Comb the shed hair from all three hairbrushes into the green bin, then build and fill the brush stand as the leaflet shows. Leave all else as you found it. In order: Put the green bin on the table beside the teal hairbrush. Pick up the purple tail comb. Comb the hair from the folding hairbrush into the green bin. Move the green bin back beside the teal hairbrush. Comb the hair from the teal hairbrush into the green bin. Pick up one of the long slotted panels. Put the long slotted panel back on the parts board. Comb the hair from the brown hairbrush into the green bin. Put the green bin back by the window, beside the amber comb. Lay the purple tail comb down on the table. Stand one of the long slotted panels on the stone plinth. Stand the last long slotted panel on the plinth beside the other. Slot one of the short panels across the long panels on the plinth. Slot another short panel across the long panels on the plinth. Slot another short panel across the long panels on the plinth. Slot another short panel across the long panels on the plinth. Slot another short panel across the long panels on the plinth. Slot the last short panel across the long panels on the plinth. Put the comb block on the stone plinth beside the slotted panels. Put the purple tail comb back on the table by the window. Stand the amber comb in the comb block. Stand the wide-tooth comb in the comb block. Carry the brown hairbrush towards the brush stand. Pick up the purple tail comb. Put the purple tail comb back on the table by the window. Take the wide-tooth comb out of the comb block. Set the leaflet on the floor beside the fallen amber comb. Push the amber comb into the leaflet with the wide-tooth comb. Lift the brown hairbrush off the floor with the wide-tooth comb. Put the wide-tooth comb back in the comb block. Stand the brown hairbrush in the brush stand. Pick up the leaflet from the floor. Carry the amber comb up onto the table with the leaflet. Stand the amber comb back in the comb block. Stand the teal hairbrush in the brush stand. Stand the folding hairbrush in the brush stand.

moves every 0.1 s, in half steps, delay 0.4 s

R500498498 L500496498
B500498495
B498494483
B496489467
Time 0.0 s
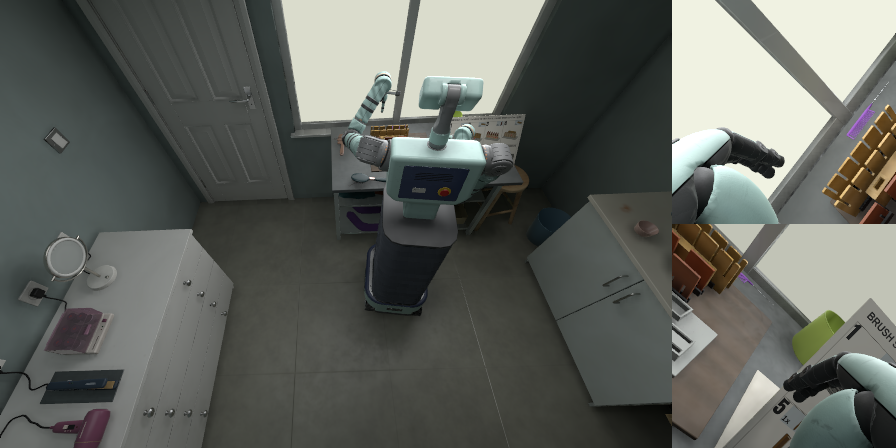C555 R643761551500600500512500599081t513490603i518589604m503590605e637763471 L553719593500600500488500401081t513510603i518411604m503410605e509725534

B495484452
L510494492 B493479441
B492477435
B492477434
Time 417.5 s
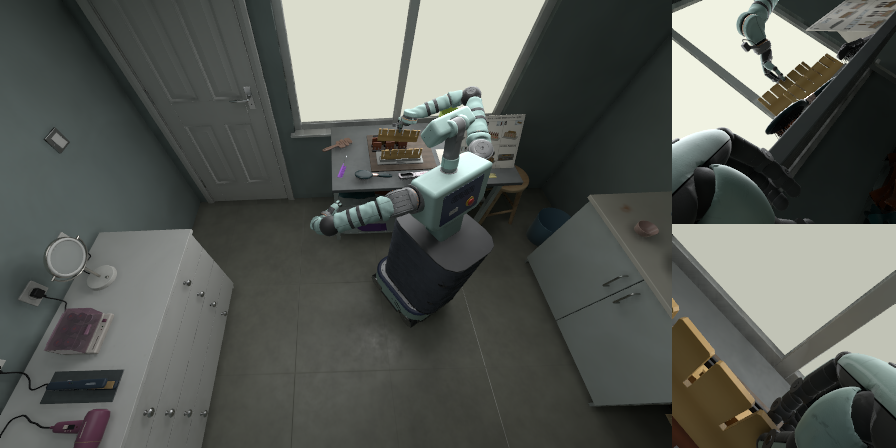C555 R583763596499600509498491600000t513532605i519545605m503544606e655694566 L491821502532571562456569443018t513476605i518445605m503445606e483749422

R504522493
R502512497
hold
R503498499
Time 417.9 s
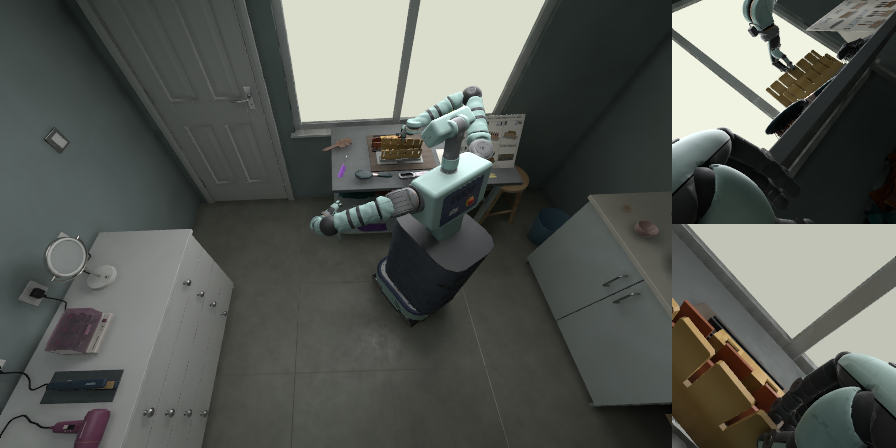C555 R586768583500600508498492600000t513532605i519545605m503544606e654694566 L491821502532571562456569443018t513476605i518445605m503445606e483750422

hold
hold
R503498499499498502500
R503500499497496501500
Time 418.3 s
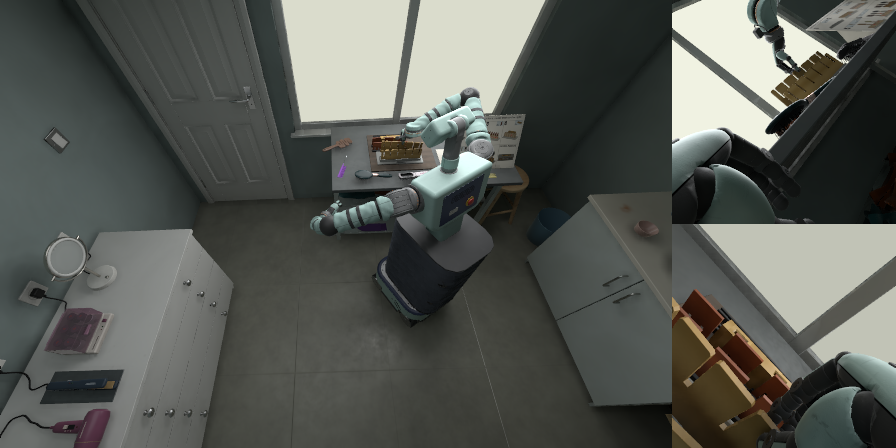C555 R586772583500600508498492600000t513532605i519545605m503544606e653696567 L491821502532571562456569443018t513476605i518445605m503445606e483749422

R503502499497496501500m501492496
R503504502497494501500
R503506502496492502500
R503506499496492502500
R503504499497494501500
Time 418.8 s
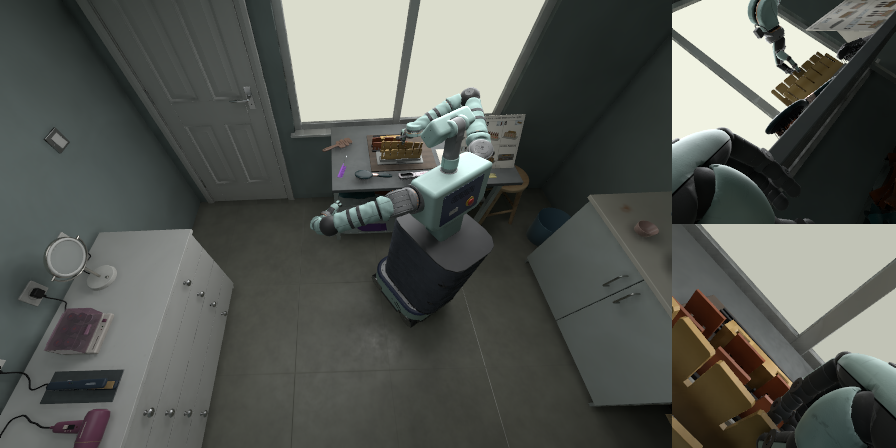C555 R587772583500600507497493600000t513532605i519545605m503544606e654696567 L491821502532571562456569443018t513476605i518445605m503445606e483749422

R503500499497496501500
R503498499
hold
hold
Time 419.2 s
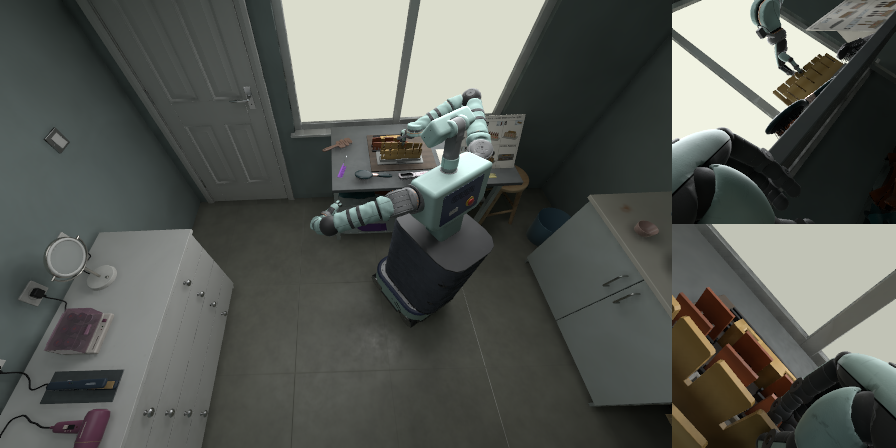C555 R587774583498600504492496600000t513532605i519545605m504544606e656698568 L491821502532571562456569443018t513476605i518445605m503445606e483749422

hold
R503498499
R503500499
R503502499500498500500
R503504499
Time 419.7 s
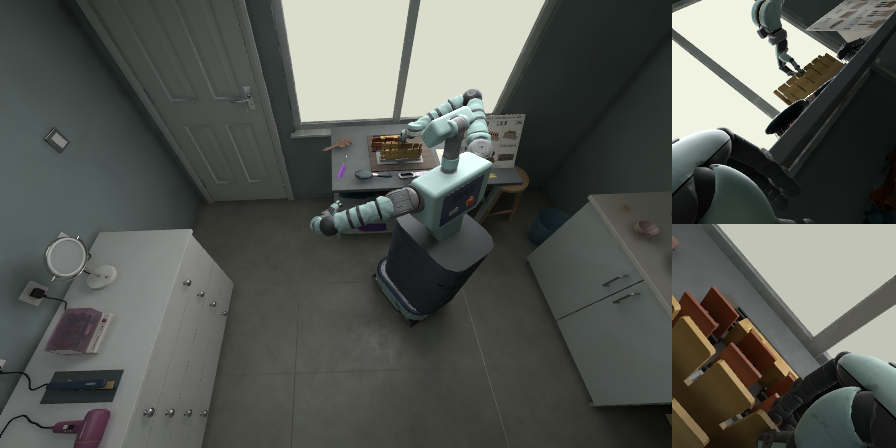C555 R587775583498600503490497599000t513532605i519545605m504544606e657698568 L491821502532571562456569443018t513476605i518445605m503445606e483749422

R503504499
R505504499
R507504500
R507504500499500502500
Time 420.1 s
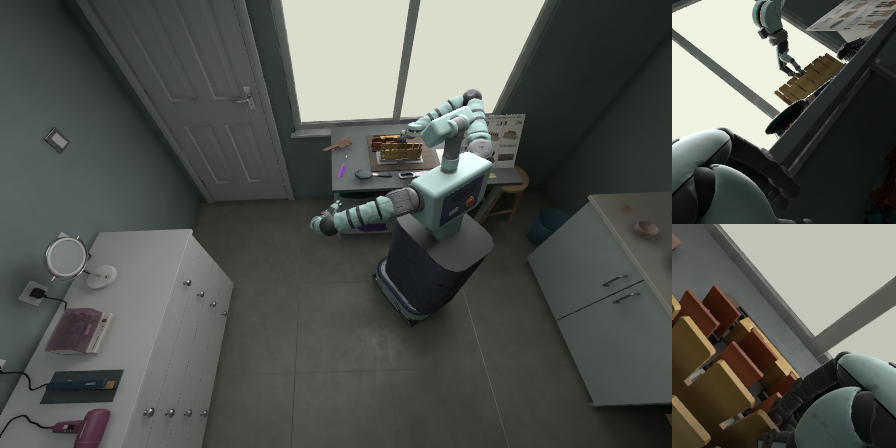C555 R587776583498600503489497599000t513532605i519545605m504544606e657698568 L491821502532571562456569443018t513476605i518445605m503445606e483749422

R505504499
R505506499
R504508498
R501508498501500498500
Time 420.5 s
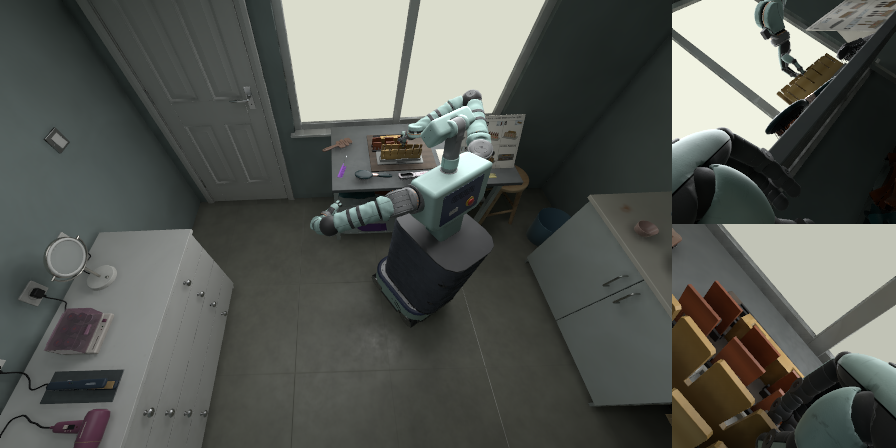C555 R587777583498600503489497599000t513532605i519545605m504543606e657699568 L491821502532571562456569443018t513476605i518445605m503445606e483749422

R498506499500500496500
R496506500501500494500
R496506500501500494500
R498504499500500496500
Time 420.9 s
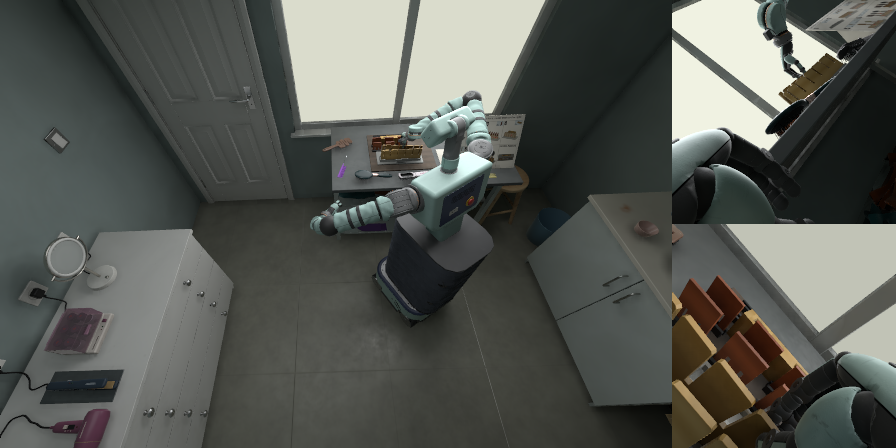C555 R588779583498600502489497599000t513532605i519545605m504543606e658701568 L491821502532571562456569443018t513476605i518445605m503445606e483749422

R500502500499500497500
R501500498
hold
hold
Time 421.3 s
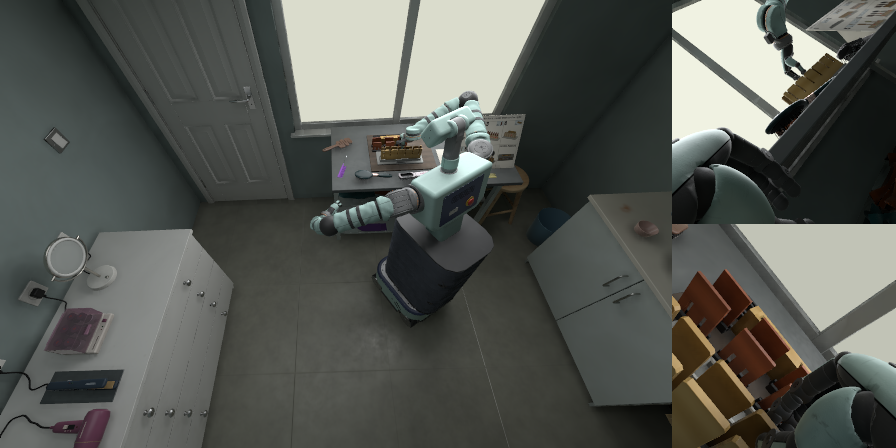C555 R587781583502600503489497599000t514532605i519545605m504543606e654701569 L491821502532571562456569443018t513476605i518445605m503445606e483749422

hold
Rt500507498i499497499m500496498
Rt501500500i500500501m500499500
Rt500499500i500501500m500501500
Rt500499500i500502500m500502500
Rt500499499i500502499m500503499
Rt500498500i500503500m500503500
Rt500492499i500509500m500510500
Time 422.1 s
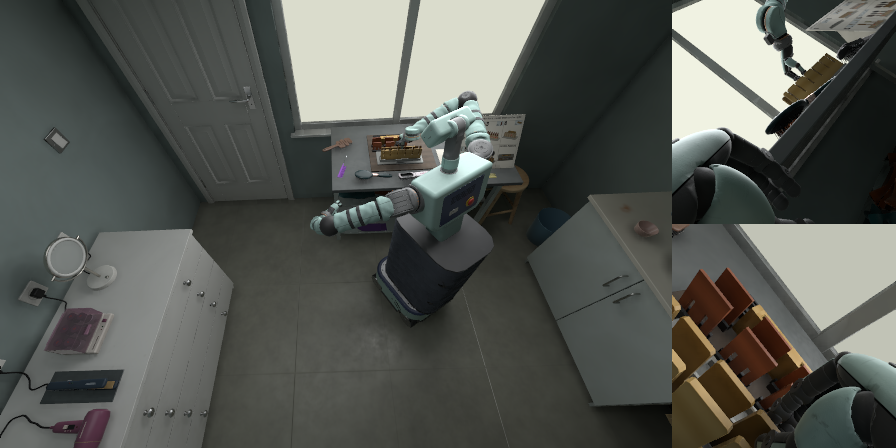C555 R586782583503600503489498599002t514530605i518546606m504544606e653701569 L491821502532571562456569443018t513476605i518445605m503445606e483750422

Rt499493500m500510500
Ri500507500m499508500
hold
Rt499497500
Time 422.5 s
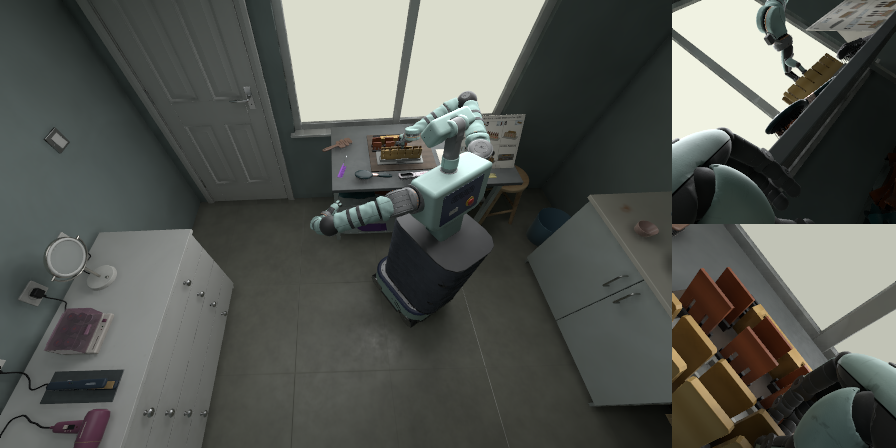C555 R586782583503600503489498599007t514528605i518548605m504547605e653701569 L491821502532571562456569443018t513476605i518445605m503445606e483749422

Rt499496500
R503494499i499500500
R503490499t499495500
R501480498
R498468499t499496501
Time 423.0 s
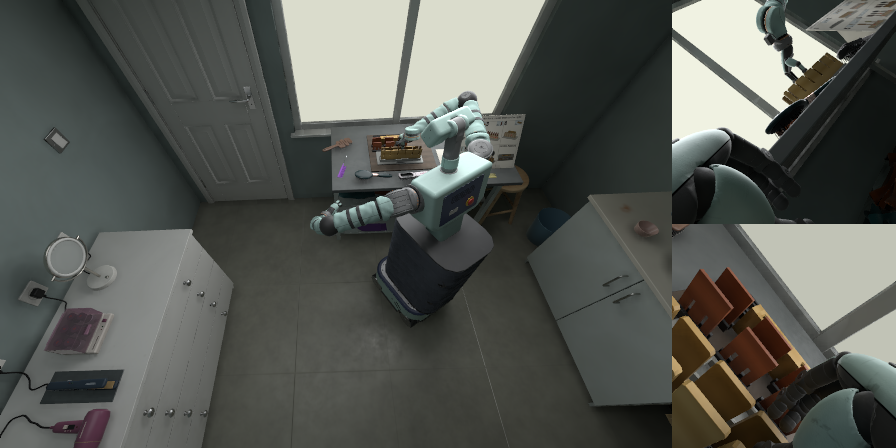C555 R586782583503600503489498599020t513524604i518556605m504557605e653701569 L491821502532571562456569443018t513476605i518445605m503445606e483749422

R489458503499502497500t500499501
R474454508t500501500
R462456513497502498500t501503500
R456462516495502497500
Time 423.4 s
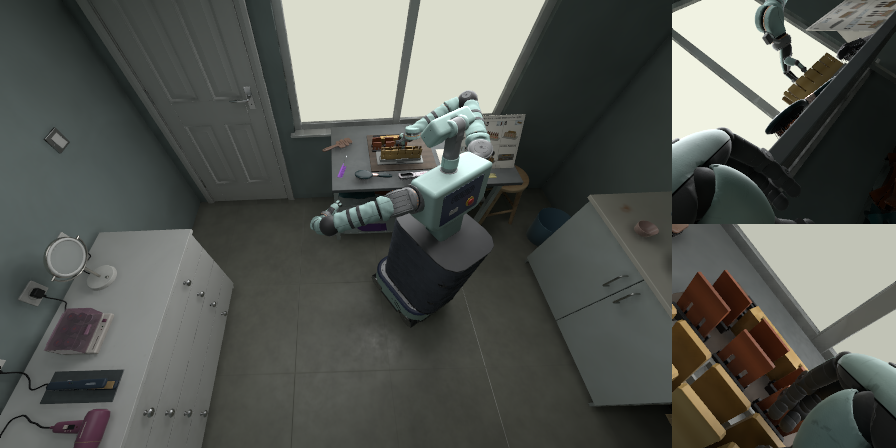C555 R586780583503600502489498599023t512521604i517556605m503557605e653700568 L491821502532571562456569443018t513476605i518445605m503445606e483749422

R460470516497502498500
R471480511498502499500
R485488505498502499500
R496494502
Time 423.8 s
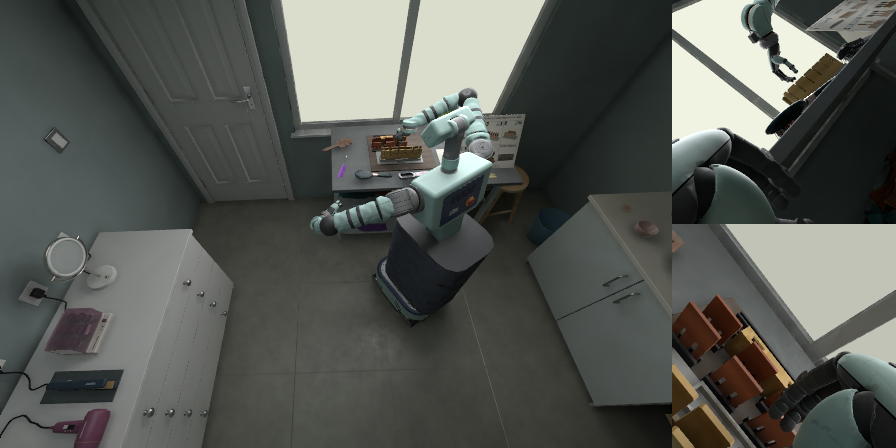C555 R581771585505600501490500599023t512521605i517556605m503557605e650696567 L491821502532571562456569443018t513476605i518445605m503445606e483749422

hold
R503498499
hold
Rt500499500i500502501m500499499
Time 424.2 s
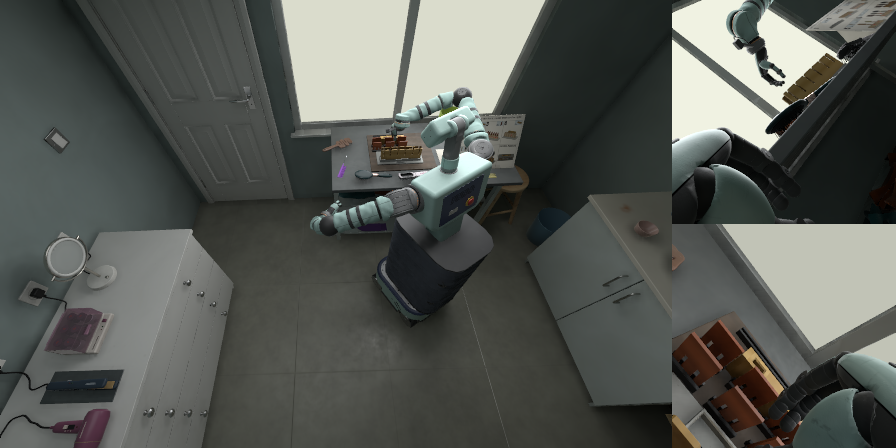C555 R574767587507600498492502600022t513522605i517556605m503557605e643695566 L491821502532571562456569443018t513476605i518445605m503445606e483749422

Rt500492501i500510502m500493495
Rt500481501i498521501m501484481
Rt500473499i496527498m501483469
Rt500475498i496522497m500490467
Ri498513497m500495479
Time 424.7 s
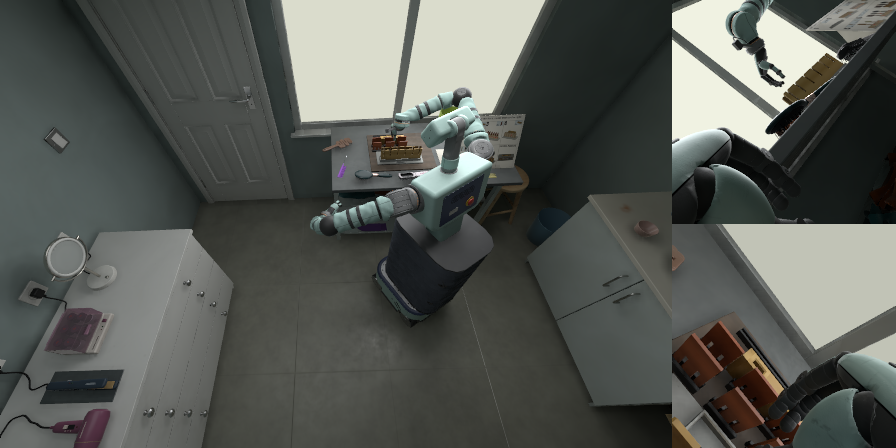C555 R574767587507600498492502600023t513522605i517558606m503556605e643695566 L491821502532571562456569443018t513476605i518445605m503445606e483749422

Ri498505498m501499489
Rm501499495
Ri499502499
Rt500499500
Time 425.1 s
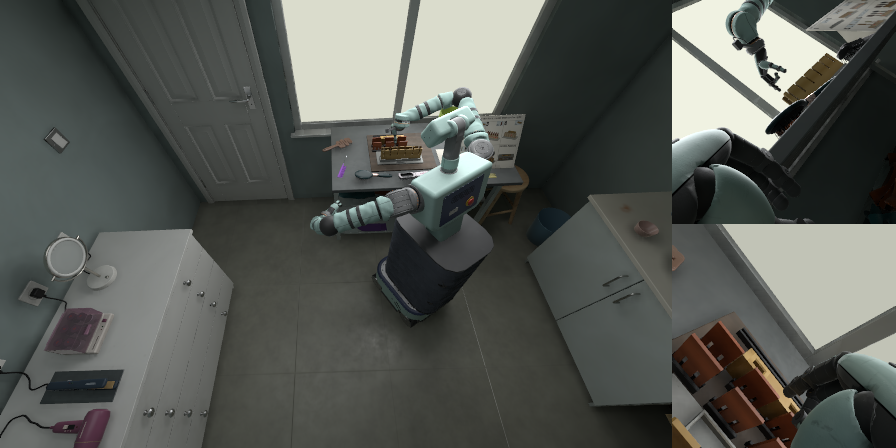C555 R574767587507600498492502600056t513494604i514587605m504538570e643695566 L491821502532571562456569443018t513476605i518445605m503445606e483749422

hold
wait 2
R494500506500502500500t500506501i500494500
R481502512501504503500t500511501i500489500
R465506521501508503500t500513501i500488500
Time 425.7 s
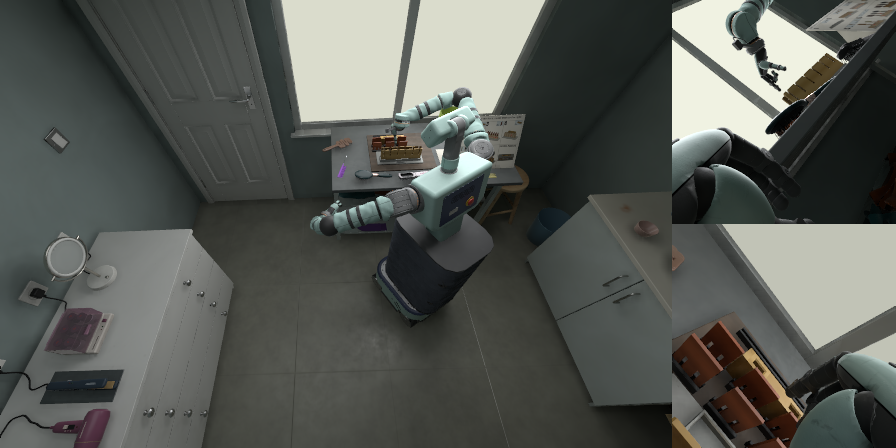C555 R574767587507600498492502600059t513489603i513586605m505537563e643695566 L491821502532571562456569443018t513476605i518445605m503445606e483749422

R454510531501510503500i500489500
R444516539504508505500t500507499i500487500
R441524542509506508500t500504498i500488500
R450532538512502507500t500508499i500488500
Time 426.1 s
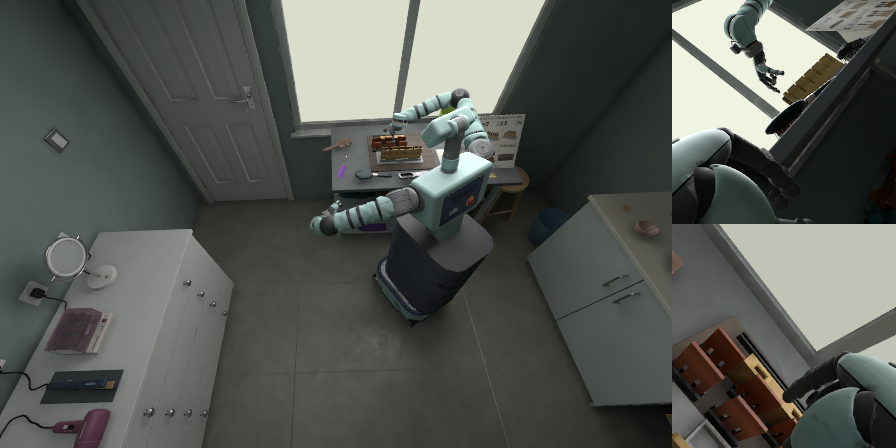C555 R570768590506600498494502600049t513496604i513577605m505537563e641696566 L491821502532571562455569443018t513476605i518445605m503445606e483749422

R464538530512498507500t500511500i500495500
R479538520510496506500t500512500i500495500
R489536510507496504500t500511500
R498526503t500501500i500495499m500500499
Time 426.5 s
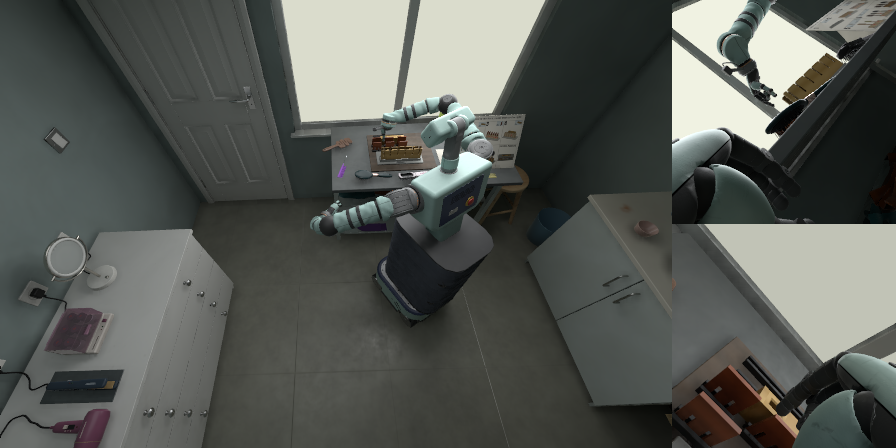C555 R558773598503600501500499600031t513506604i513563605m505537563e629702565 L491821502532571562456569443018t513476605i518445605m503445606e483749422

R502516501t500504499i501492498m500500498
R503506499t500503500i500501500m499500500
Ri500499500
R503498499502500501500t500500501i499504501m500500501
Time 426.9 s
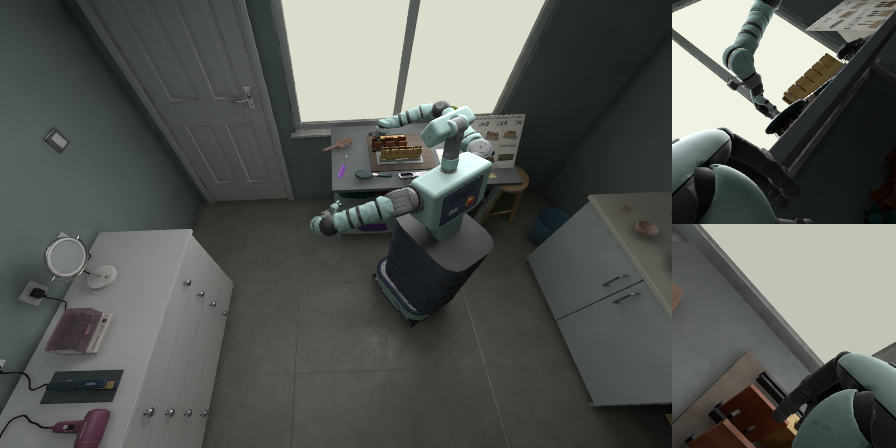C555 R553781602500600507498493600015t513519604i513557605m505537563e623710564 L491821502532571562455569443018t513476605i518445605m503445606e483749422

Rt500502500i500499500
Rt500501500i500502500
Ri500502500
R504498498
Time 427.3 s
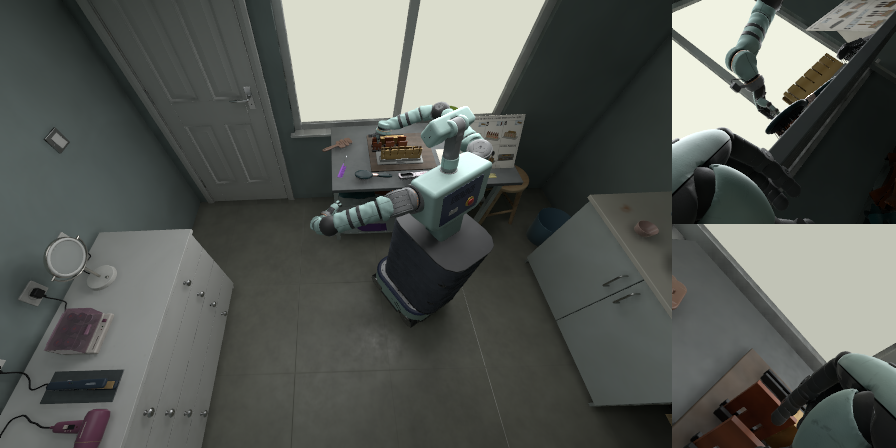C555 R553783602500600507498493600011t513521604i513554605m505537562e623712565 L491821502532571562456569443018t513476605i518445605m503445606e483749422

R504502498
R503508499
R503512499
R503514499
R503514499499500502500
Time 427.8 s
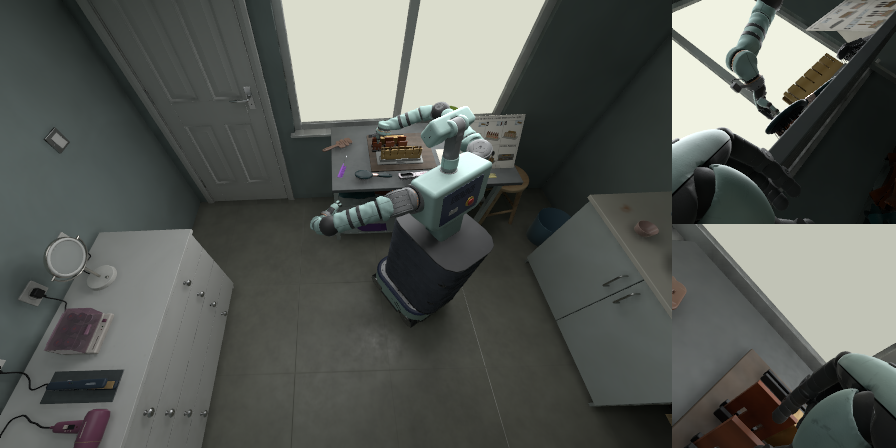C555 R553783602500600508498492600012t513522605i513556605m505537562e623712565 L491821502532571562456569443018t513476605i518445605m503445606e483749422

R504510498
R504504498
R503500499
R503498499
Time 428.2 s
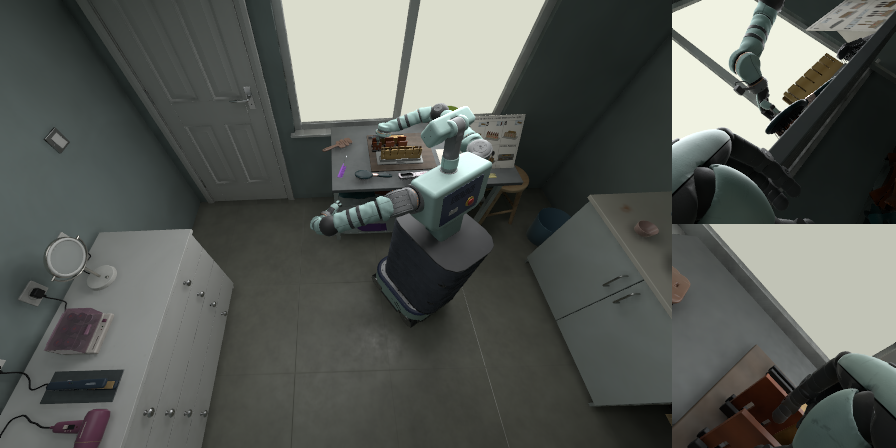C555 R553787603500600508498492600012t513522605i513557605m505537562e622714565 L491821502532571562456569443018t513476605i518445605m503445606e483749422

hold
hold
Rt500503500i500499500
Rt500505500i500496500
hold
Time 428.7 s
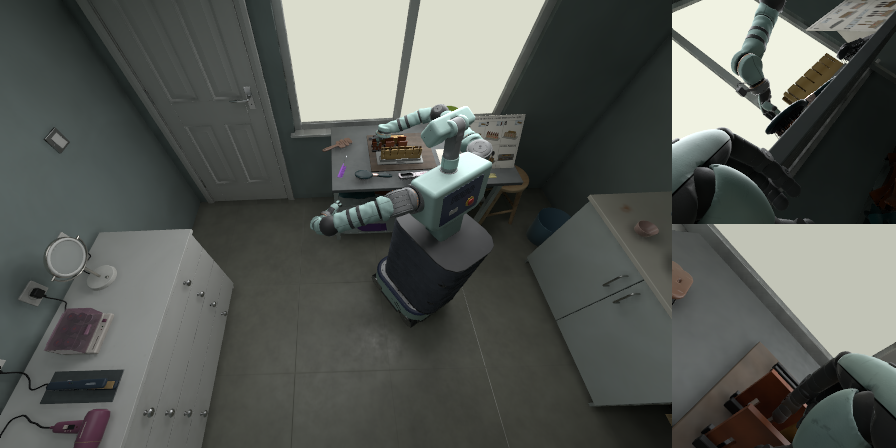C555 R553788602499600507498493600012t513522605i513557605m505537562e622715565 L491821502532571562456569443018t513476605i518445605m503445606e483749422

Rt500505500i500496500
Rt500505500i500496500
Ri500496500
Rt499505500i500496500
Rt499505500i500496500
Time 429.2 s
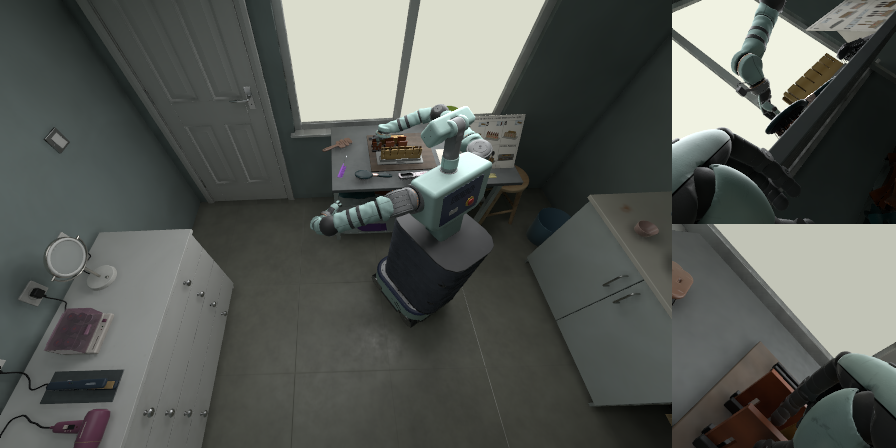C555 R553788602499600507498493600006t513526605i513553605m505537562e622715565 L491821502532571562456569443018t513476605i518445605m503445606e483749422

Rt500505500i501496500
Rt500502500
Rt501504498i501496498m500500499
Rt501508497i501492497m500500497
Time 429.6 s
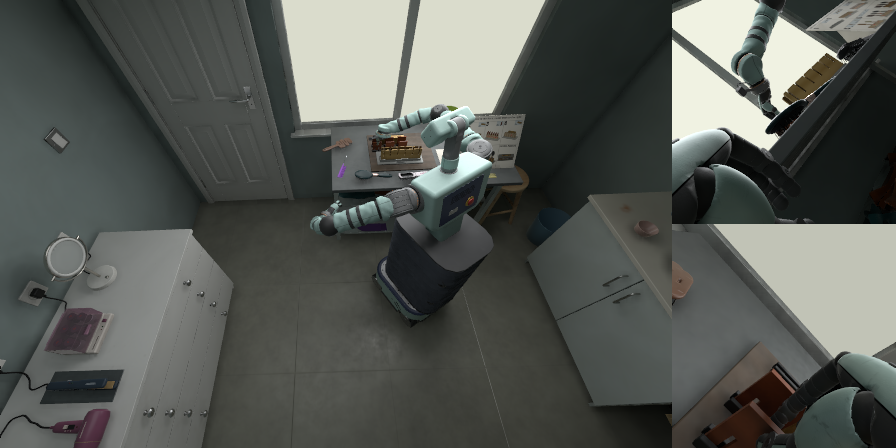C555 R553788602499600507498493600000t513532605i513549605m505537562e622715565 L491821502532571562456569443018t513476605i518445605m503445606e483749422

hold
Rt501508497m500500497
Rm500500497
hold
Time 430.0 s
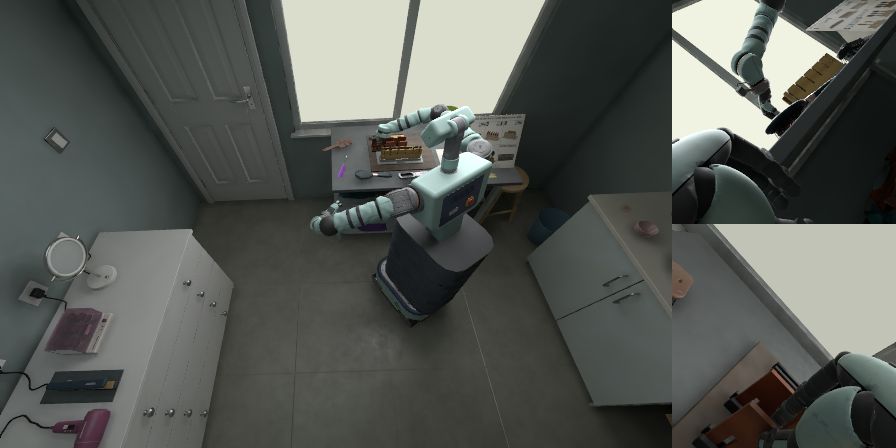C555 R553788602499600507498493600000t513533605i514547605m505537562e622715565 L491821502532571562456569443018t513476605i518445605m503445606e483749422

Rm500500497
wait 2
Rm500500498
hold
R503492499
R503484499m500501498
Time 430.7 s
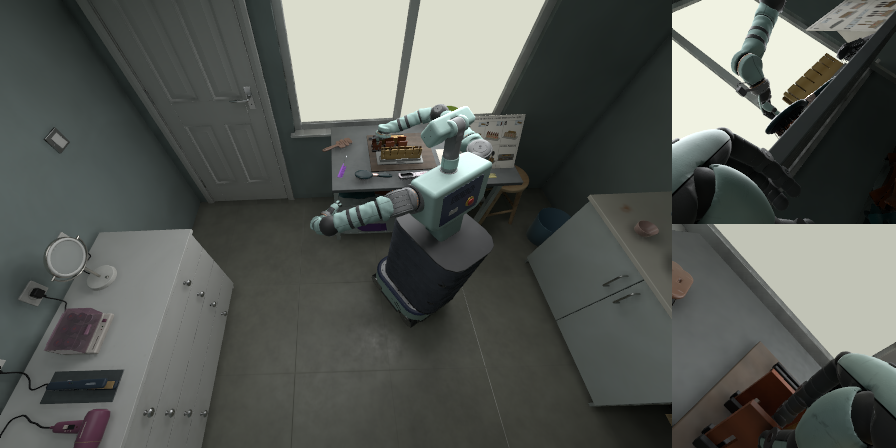C555 R553788602499600507498493600000t513534604i514547605m505537555e622715565 L491821502532571562456569443018t513476605i518445605m503445606e483749422

R503468499
R503450499
R503428499
R504414498
R505412496498504499500e508462495
R506420494498508499500e500466493
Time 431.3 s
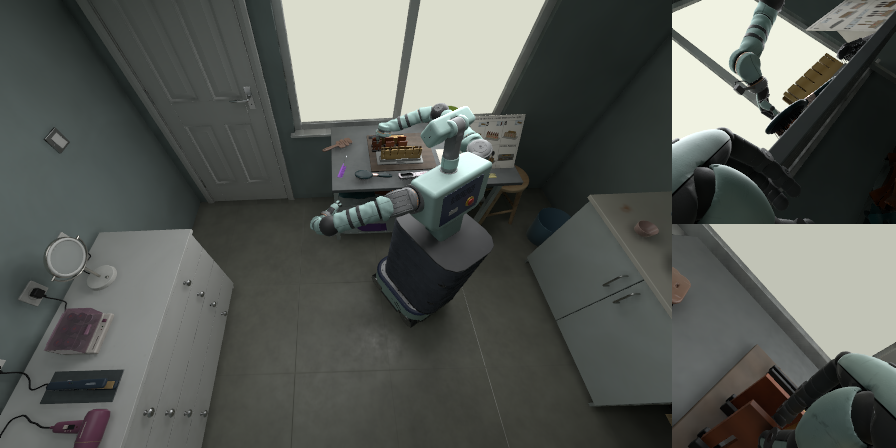C555 R553785602499600507498493600000t513534604i514547605m505538553e623713565 L491821502532571562456569443018t513476605i518445605m503445606e483749422

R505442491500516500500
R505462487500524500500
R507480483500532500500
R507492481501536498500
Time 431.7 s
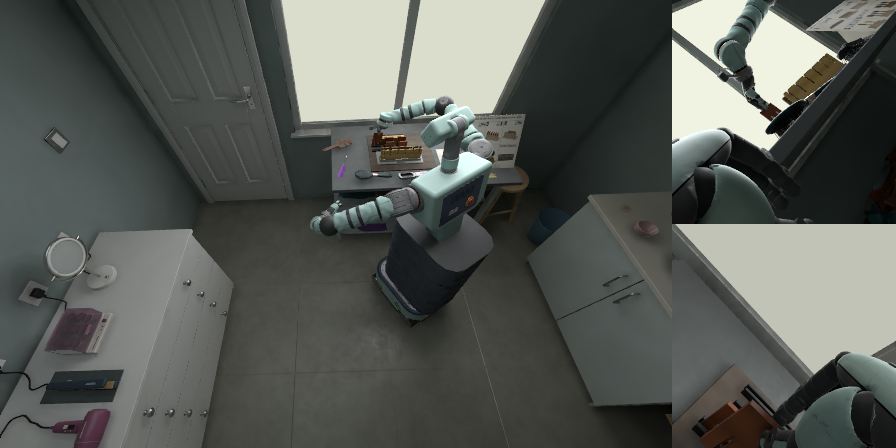C555 R553768602499600507499493600000t513534604i514547605m505538553e625703564 L491821502532571562456569443018t513476605i518445605m503445606e483749422

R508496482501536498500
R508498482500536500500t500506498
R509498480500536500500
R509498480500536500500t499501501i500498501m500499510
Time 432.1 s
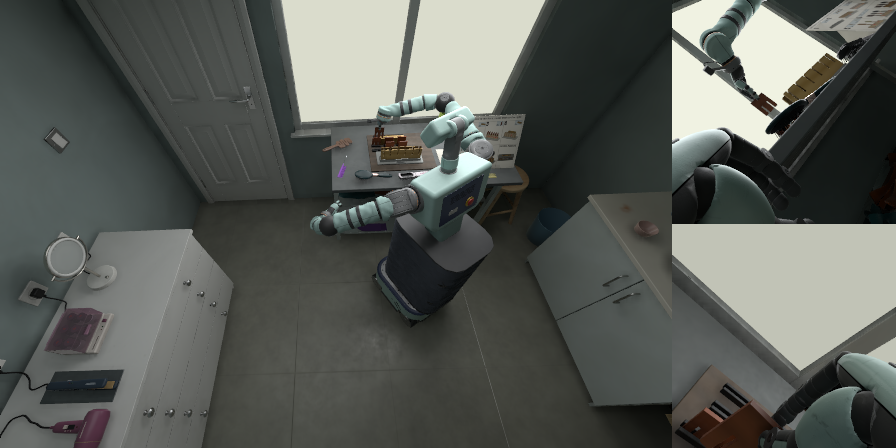C555 R554760600500600507516493598000t513534604i514547605m505538553e622697561 L491821502532571562456569443018t513476605i518445605m503445606e483749421

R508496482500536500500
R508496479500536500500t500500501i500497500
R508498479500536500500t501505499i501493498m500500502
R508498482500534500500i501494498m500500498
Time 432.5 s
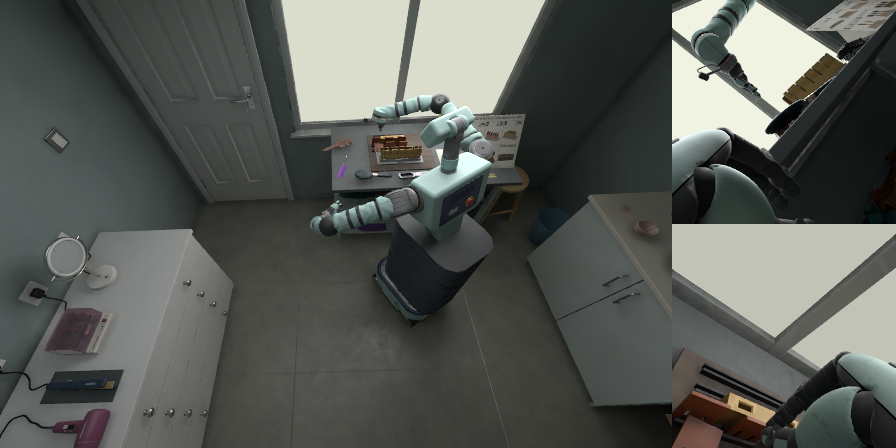C555 R555760596503600507542493590000t513536603i514545605m505538553e616697558 L491821502532571562456569443018t513476605i518445605m503445606e483749421

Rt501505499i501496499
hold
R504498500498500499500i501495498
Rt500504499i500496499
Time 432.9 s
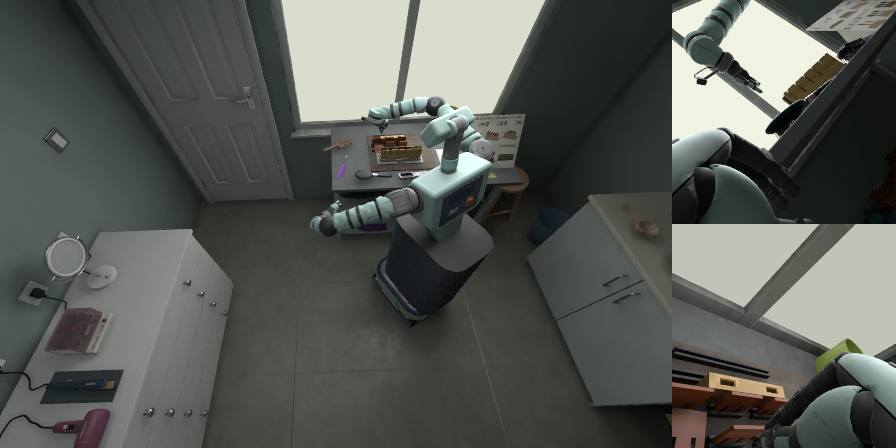C555 R556760591504600506566493575000t512535605i514544606m505537562e610697554 L491821502532571562456569443018t513476605i518445605m503445606e483749421

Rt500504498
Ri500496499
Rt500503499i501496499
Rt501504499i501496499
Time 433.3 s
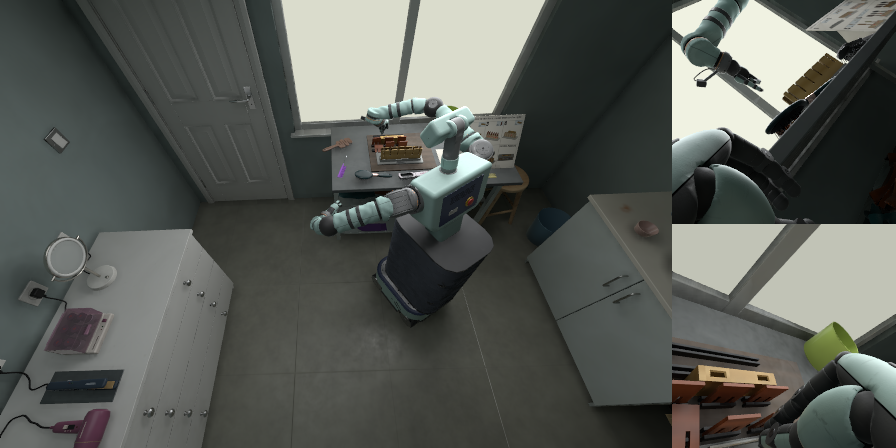C555 R557760590505600505572493569000t513535605i514544606m505537560e608698553 L491821502532571562456569443018t513476605i518445605m503445606e483749421

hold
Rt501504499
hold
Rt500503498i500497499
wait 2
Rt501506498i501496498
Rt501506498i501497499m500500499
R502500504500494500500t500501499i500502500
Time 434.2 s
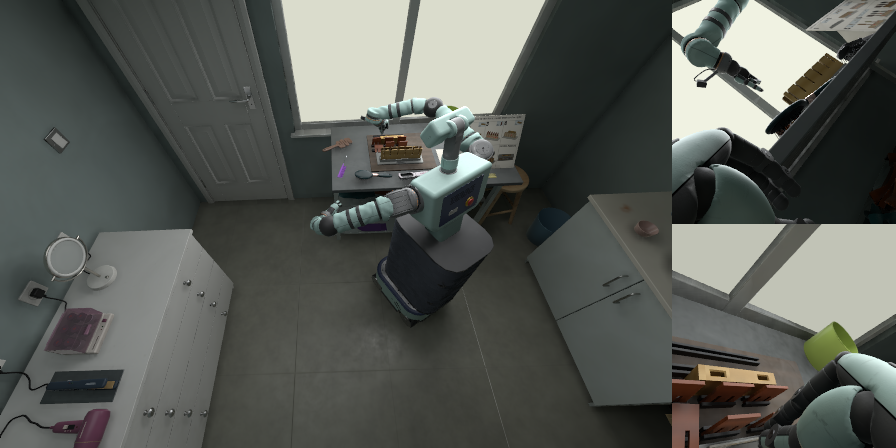C555 R557760590505600505571493570000t513535605i514544606m505537560e608698553 L491821502532571562456569443018t513476605i518445605m503445606e483749421

R501504510500484500500t500493500i499510501m500500501
R501508519502472501500t500487500i498516501m500500503
R497512528502462501500i498517501
R496518535500454500500i499510499
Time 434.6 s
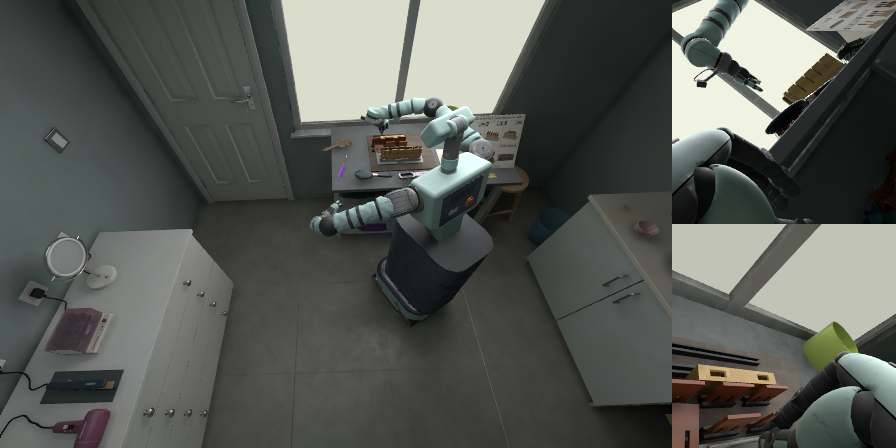C555 R557760590505600505571493570000t512534605i515542605m505537560e608698553 L491821502532571562456569443018t513476605i518445605m503445606e483749421

R495524541499450502500
R495528548501448503500t500499500
R496534554502448501500
R496540554502452501500t500501500
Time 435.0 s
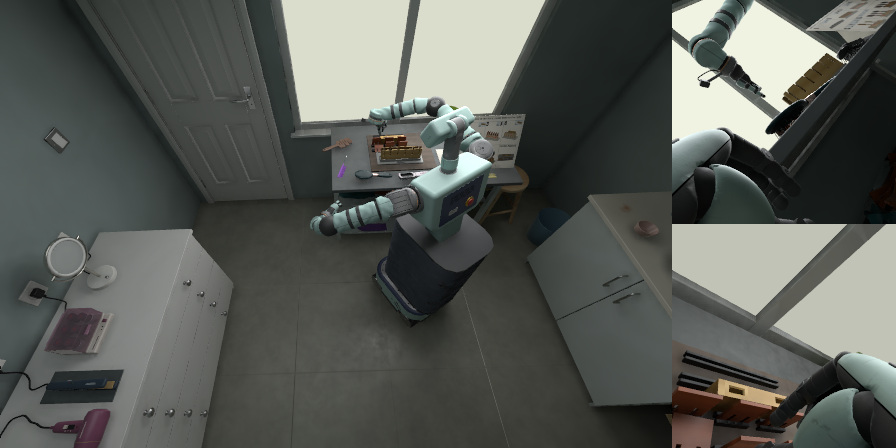C555 R555763596504600506553492585012t512522605i513556607m506537562e611699556 L491821502532571562456569443018t513476605i518445605m503445606e483749421

R498546547501460503500
R499548534501472503500
R500546521502482501500
R501534510
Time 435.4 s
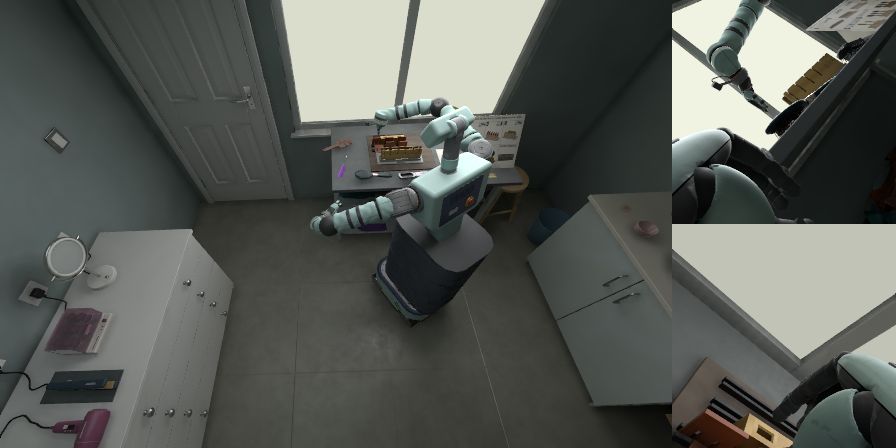C555 R554770607502600507517493598014t512521605i513558606m506537562e618704561 L491821502532571562456569443018t513476605i518445605m503445606e483749421

R503520502
R503508499499500502500
hold
hold
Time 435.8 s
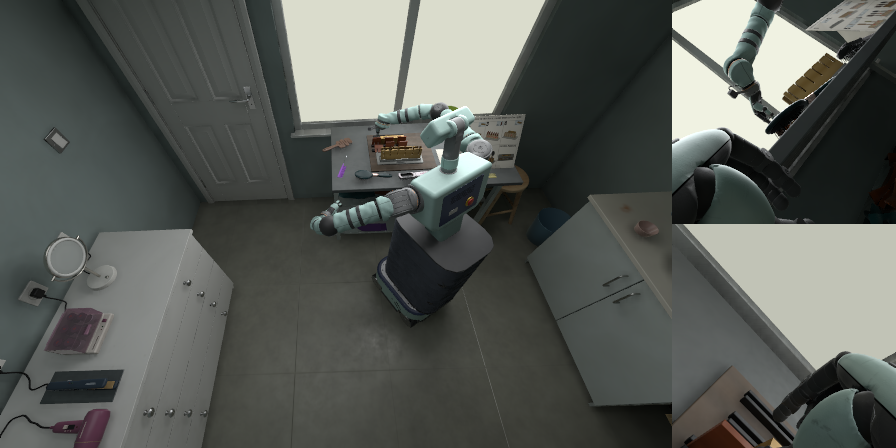C555 R553781613500600508498492600013t512522605i513558606m506537562e621712564 L491821502532571562456569443018t513476605i518445605m503445606e483749421

R504502498
R504506498
R503508499
R503512499
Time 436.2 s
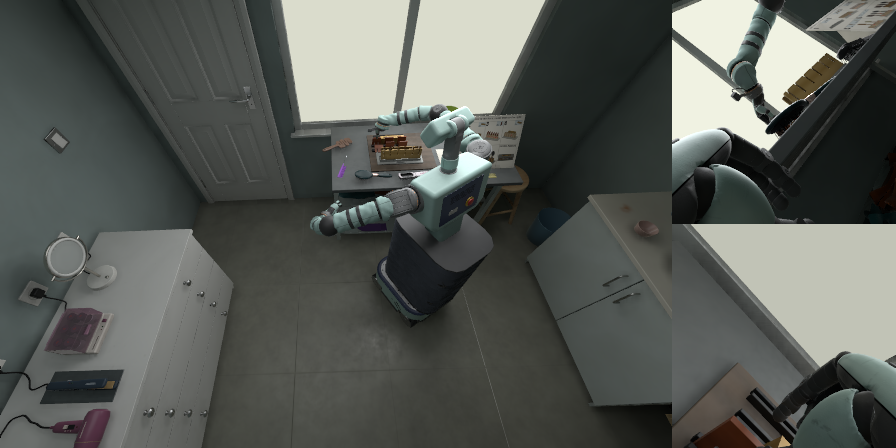C555 R552783614500600507498493600013t512522605i513558606m506537562e621714564 L491821502532571562456569443018t513476605i518445605m503445606e483749421

R504514498
R504514498502498501500
R503510499
R503506499500500500500
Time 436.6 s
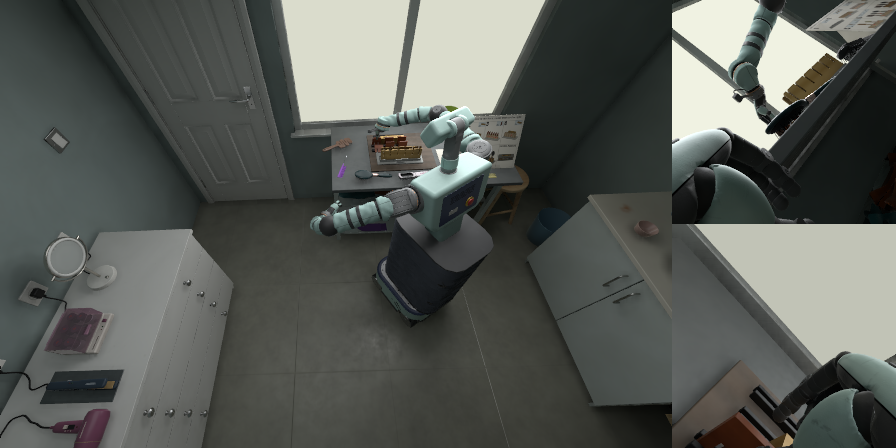C555 R553785614500600507498493600013t512522605i513558606m506537562e621715564 L491821502532571562456569443018t513476605i518445605m503445606e483749421

hold
hold
R504498498
hold
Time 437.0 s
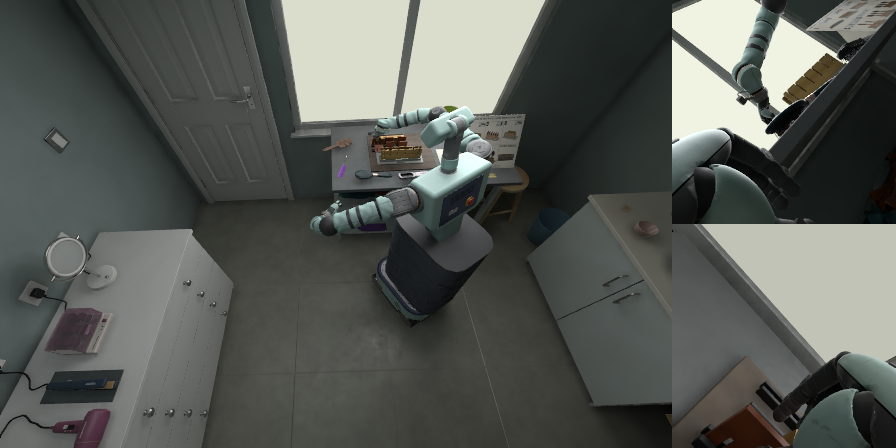C555 R553788614499600508497492600013t512522605i513558606m506537562e621718564 L491821502532571562456569443018t513476605i518445605m503445606e483749421

Rt500503500i500497500
R503496499t500505500i500494500
hold
Rt500505500i500494500
Rt500505500i501494500
Rt500505500i501494500
